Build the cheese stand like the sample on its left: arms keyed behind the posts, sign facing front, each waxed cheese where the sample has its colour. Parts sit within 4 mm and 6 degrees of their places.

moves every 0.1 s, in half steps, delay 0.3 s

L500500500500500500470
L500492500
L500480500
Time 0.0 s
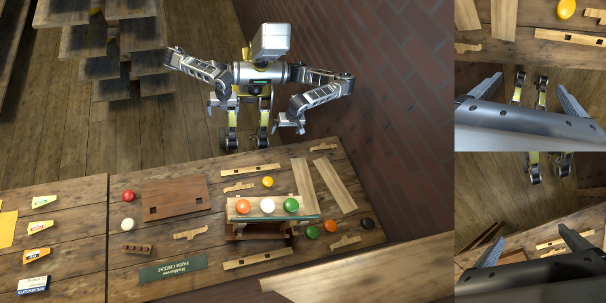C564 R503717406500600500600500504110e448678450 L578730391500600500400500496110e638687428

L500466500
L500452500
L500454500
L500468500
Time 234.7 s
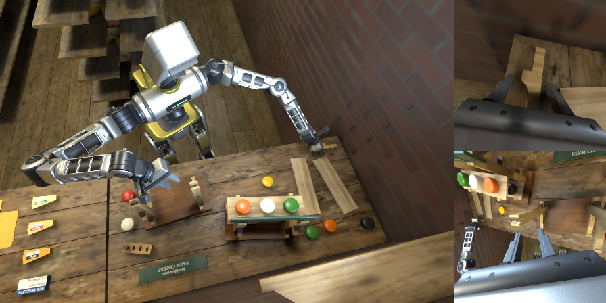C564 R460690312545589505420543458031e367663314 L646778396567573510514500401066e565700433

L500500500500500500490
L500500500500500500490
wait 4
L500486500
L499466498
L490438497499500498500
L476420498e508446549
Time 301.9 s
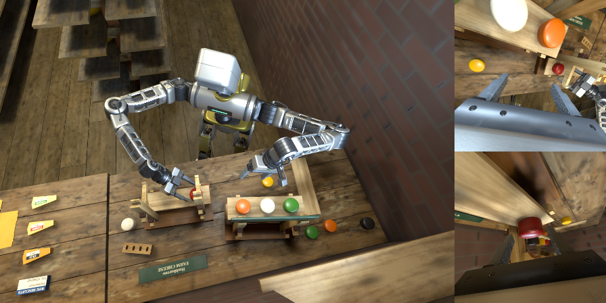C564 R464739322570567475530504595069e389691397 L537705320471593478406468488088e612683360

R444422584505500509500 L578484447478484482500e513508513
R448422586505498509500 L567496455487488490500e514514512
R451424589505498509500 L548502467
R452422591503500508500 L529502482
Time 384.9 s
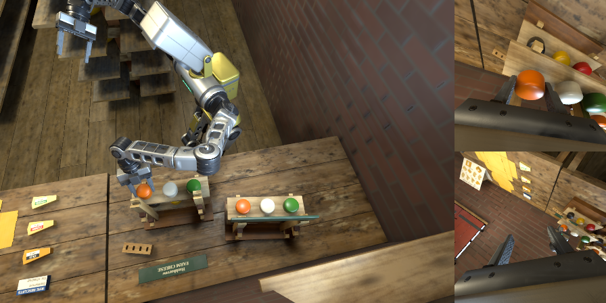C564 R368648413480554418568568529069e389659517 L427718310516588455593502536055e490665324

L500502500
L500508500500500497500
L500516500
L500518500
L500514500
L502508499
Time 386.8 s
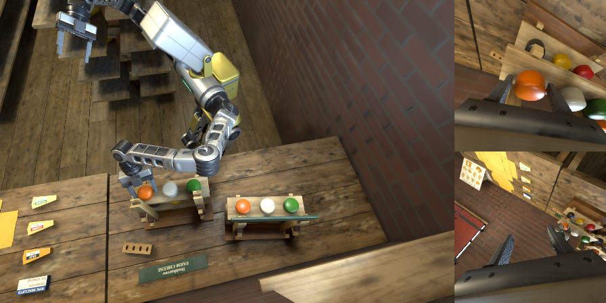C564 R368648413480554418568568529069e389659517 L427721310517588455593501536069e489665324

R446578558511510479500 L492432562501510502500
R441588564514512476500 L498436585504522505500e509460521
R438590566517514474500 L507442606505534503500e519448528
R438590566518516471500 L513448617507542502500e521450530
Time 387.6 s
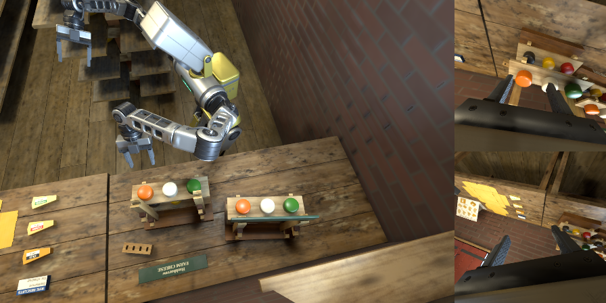C564 R347677436487570430587542525084e388674527 L427698340502590456599503510069e491650333

R438588566523522477500 L509480551
R439588568523520477500e490504487 L506488531
R439588568522518480500e485504481 L503494513502500499500
R438586566520518484500e482506476
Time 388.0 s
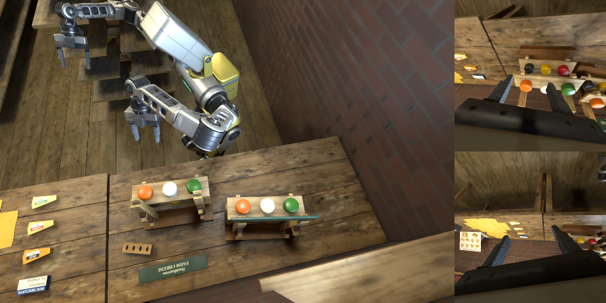C564 R334696450493582444597520516084e386678527 L430691359494590456599501488069e490644339

R439584565517514486500e481508472
R443576560515510490500
R451562551 L500500500
R462550540504502499500
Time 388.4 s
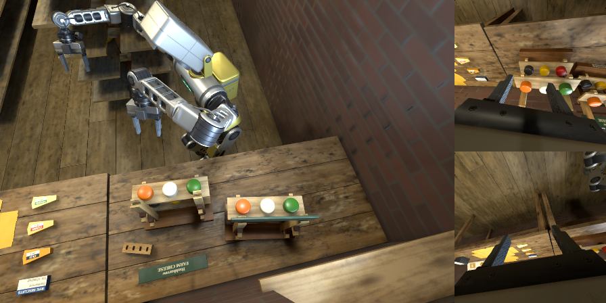C564 R321715464499590457600504505084e383679522 L431690361495590457599500488069e489644339

R474534528503500500500
R482520516
R492508506
hold
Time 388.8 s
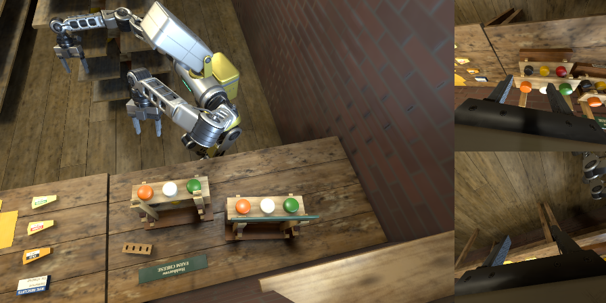C564 R312728475501593463600500502084e379682517 L431690362495590457599500488069e489644339

R500500500
hold
hold
hold
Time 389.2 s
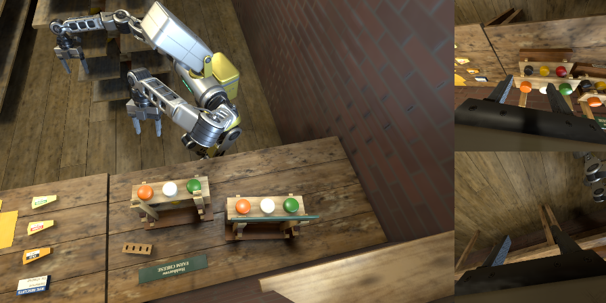C564 R310729476501593463600500502084e379683516 L431690362495590457599500488069e489644339

hold
L501500502
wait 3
B503500497
B514500489
B530499477
L493502498 B544499465
R496504501 B554498457
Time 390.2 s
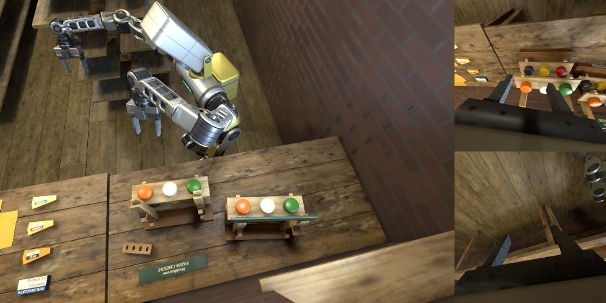C564 R309729477500593463600501501084e378683516 L429690362494590457599500487069e486644338

B559498454
L498500501 B558497454
B553498458
L501500502 B543498466
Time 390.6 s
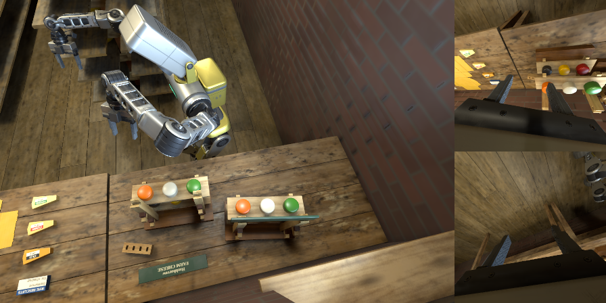C564 R295729487496593463599500489084e369683518 L400690358489590458597500476069e455644329

B529499477
B513500489
R503498498 L506498501 B502500500
B499500509
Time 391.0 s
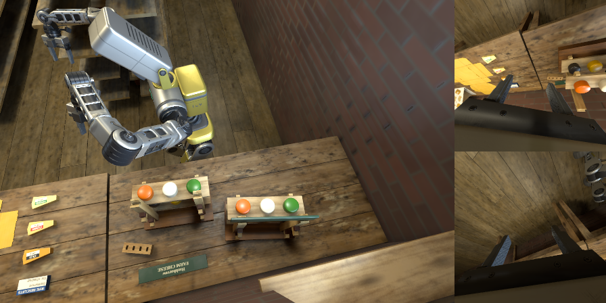C564 R284730498492593464598500479084e361683520 L374690358486590459594500466069e427644323

B499500517
B500500524
R499500498 L502500499 B501500531
B502500538
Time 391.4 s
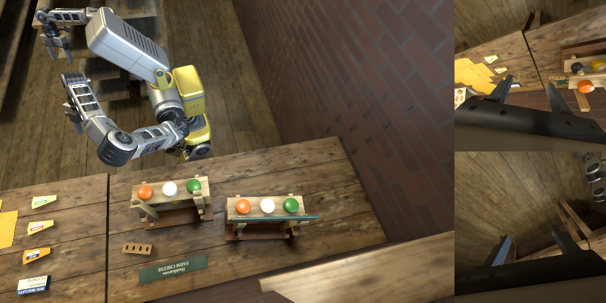C564 R282729494493593464598500481084e358683518 L376690357486590459595500467069e428644322

R499500498 B502500545
R499500498 B502500551
L502500499 B501500557
R500500497 B501500563
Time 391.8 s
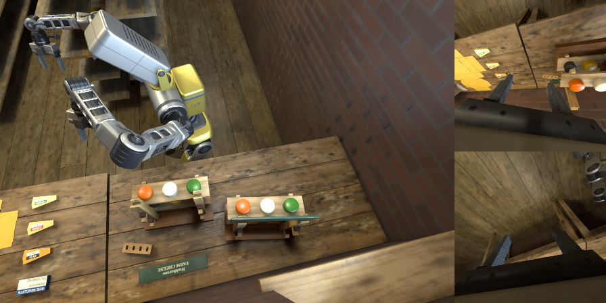C564 R275729475497593463600500492084e348683508 L384690349490590458598500478069e439644321

B502500568
B502500572
B502500575
B502500579
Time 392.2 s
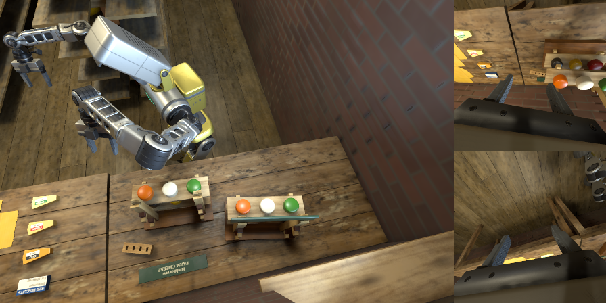C564 R269729442504593463599500510084e334683488 L398690338498590457600500496069e458644321

L502500499 B502500582
B502501584
B502501585
B502500585
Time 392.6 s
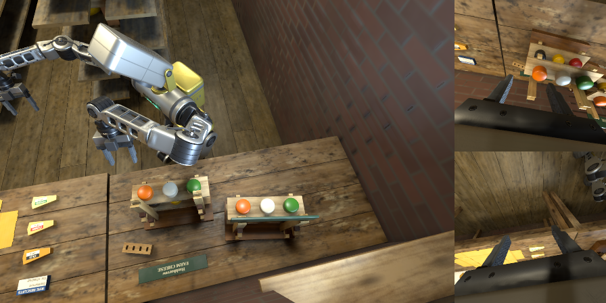C564 R269729400512593465594500533084e322683460 L419690329508590458598500519069e481644326

B501500585
R500500500 B501500585
B502500584
B502500582
